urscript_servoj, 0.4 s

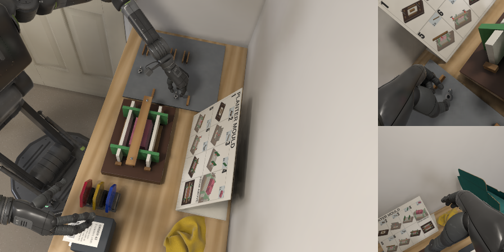R joints 47 56 -28 114 -118 52 -97, 534 -195 384, 30 82 -48, 94 -33 3, 96, tips 15 -12 123, 21 106 124, 4 106 125, -13 107 122, -28 104 102. L joints 56 70 -81 88 60 -32 29, 495 430 49, 0 0 -100, -100 5 0, 15, tips 15 -26 124, 15 -68 125, 6 -44 74, -10 -40 66, -21 -39 60. Torso joints 376. Base. Camera 807 -282 1151, -15 47 -87, 88 46 10
servoj([0.8131, 0.9813, -0.4970, 1.9848, -2.0508, 0.9043, -1.6877]) # right
rq_move(0) # right
set_thumb([0.015, -0.012, 0.123]) # right
set_index([0.021, 0.106, 0.124]) # right
set_middle([0.004, 0.106, 0.125]) # right
set_ring([-0.013, 0.107, 0.122]) # right
set_little([-0.028, 0.104, 0.102]) # right
servoj([0.9855, 1.2171, -1.4158, 1.5305, 1.0559, -0.5604, 0.5044]) # left
rq_move(216) # left
set_thumb([0.015, -0.026, 0.124]) # left
set_index([0.015, -0.068, 0.125]) # left
set_middle([0.006, -0.044, 0.074]) # left
set_ring([-0.010, -0.040, 0.066]) # left
set_little([-0.021, -0.039, 0.060]) # left
set_torso([0.376])
set_base([0.000, 0.000, 0.0000])

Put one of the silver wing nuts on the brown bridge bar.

servoj([0.8161, 0.9811, -0.4967, 1.9848, -2.0494, 0.9069, -1.6873]) # right
servoj([0.9880, 1.1891, -1.4758, 1.4892, 1.0187, -0.5076, 0.5533]) # left
set_thumb([0.015, -0.026, 0.125]) # left
set_index([0.015, -0.067, 0.125]) # left
set_ring([-0.010, -0.040, 0.067]) # left
set_torso([0.375])
set_base([0.000, 0.000, -0.0001])
